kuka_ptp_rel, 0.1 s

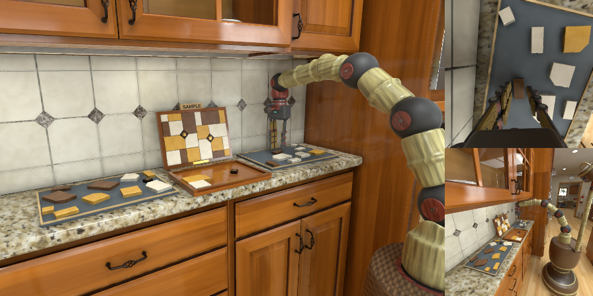R joints 27 29 17 55 0 79 70, 673 -321 50, 1 0 -100, -99 12 -1, 35. Torso joints 28. Base. Camera 39 847 351, 62 -75 -23, -77 -63 -2

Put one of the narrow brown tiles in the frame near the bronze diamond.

; hold
